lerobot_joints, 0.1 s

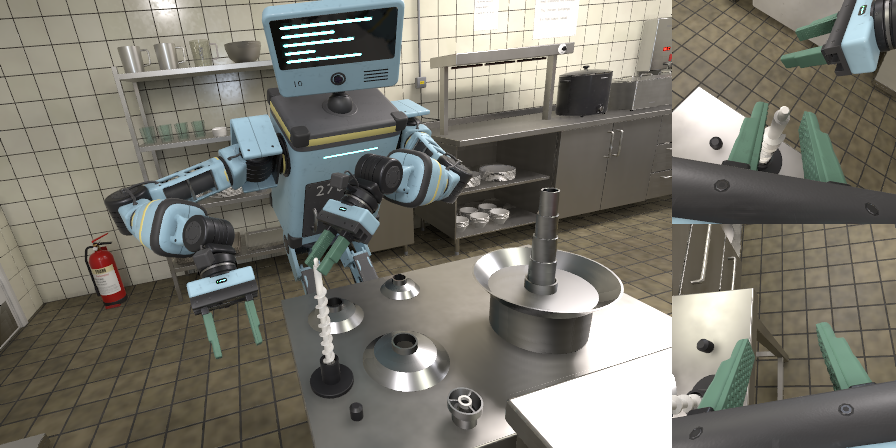R joints 74 78 -51 113 -129 53 43, 571 -432 178, 70 0 -71, -1 -100 0, 56. L joints 103 -11 -64 68 -112 58 -7, 544 -264 266, 18 -76 -63, -97 -24 0, 29. Torso joints 377. Base. Camera 1120 -456 568, -87 35 -35, 41 91 -10
{"right_j1.pos": 74.4, "right_j2.pos": 77.6, "right_j3.pos": -50.5, "right_j4.pos": 113.4, "right_j5.pos": -128.6, "right_j6.pos": 53.2, "right_j7.pos": 43.1, "right_grip.pos": 51, "left_j1.pos": 102.7, "left_j2.pos": -11.1, "left_j3.pos": -64.1, "left_j4.pos": 67.5, "left_j5.pos": -111.8, "left_j6.pos": 58.3, "left_j7.pos": -6.9, "left_grip.pos": 26, "t1.pos": 377.5, "forward.pos": 0.0, "left.pos": 0.0, "turn_left.pos": 0.0}

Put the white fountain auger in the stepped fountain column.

{"right_j1.pos": 74.4, "right_j2.pos": 77.6, "right_j3.pos": -50.5, "right_j4.pos": 113.4, "right_j5.pos": -128.6, "right_j6.pos": 53.2, "right_j7.pos": 43.1, "right_grip.pos": 51, "left_j1.pos": 101.8, "left_j2.pos": -12.3, "left_j3.pos": -64.9, "left_j4.pos": 65.1, "left_j5.pos": -112.2, "left_j6.pos": 56.8, "left_j7.pos": -8.0, "left_grip.pos": 26, "t1.pos": 377.5, "forward.pos": -0.2, "left.pos": 0.2, "turn_left.pos": 0.0}
